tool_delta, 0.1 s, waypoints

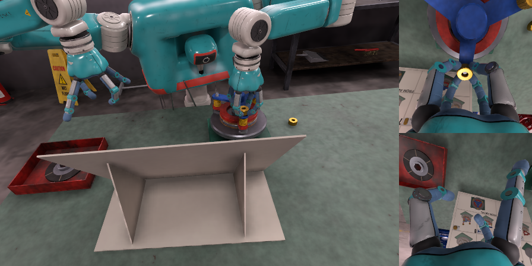R -266 266 465, 0 100 0, 88 0 -48, 53, tips 0 -33 113, 92 0 112, 0 33 114, -96 0 108. L 95 347 498, 0 100 1, 61 -1 80, 22, tips 0 18 123, 19 0 123, 0 -17 122, -16 0 123. Base. Camera 490, -6 64 76, 100 9 0

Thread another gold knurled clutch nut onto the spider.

R499500500500500500501t500500500i504500496m500501500r501500500 L500499502500500514485t501486493i480502489m504518491r517502491 B500500500
